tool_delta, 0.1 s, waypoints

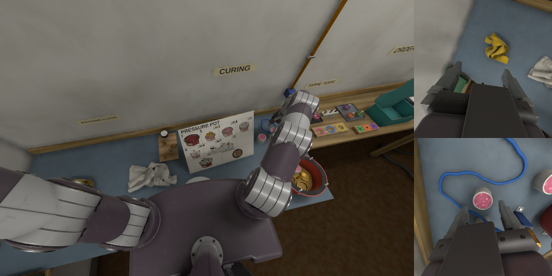R 429 808 537, 0 100 0, 63 0 -78, 70. L -607 504 107, -49 86 12, 79 39 47, 94. Base. Camera 882, 0 87 50, 100 0 0

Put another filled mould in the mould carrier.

R508502514500500499500 L500500500501500500500 B500500500
